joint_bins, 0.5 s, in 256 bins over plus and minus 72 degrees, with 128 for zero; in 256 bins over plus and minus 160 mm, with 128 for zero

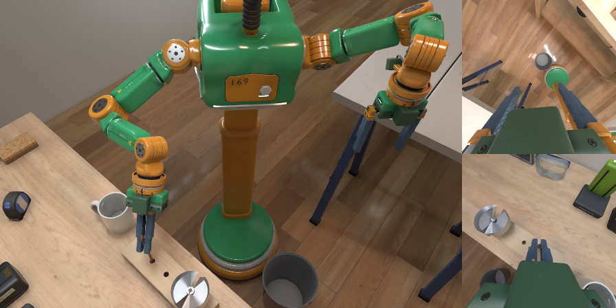R joints 47 56 -45 112 40 -85 58, 466 -271 133, 56 -16 -81, -29 -96 0, 6. L joints 147 49 -127 89 -56 101 -149, 347 252 305, 0 0 -100, 0 -100 0, 80. Torso joints 882. Camera 814 -105 854, -64 5 -76, 7 100 1

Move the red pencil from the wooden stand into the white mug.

150 126 137 127 146 103 120 0 128 128 128 128 128 128 128 255 128
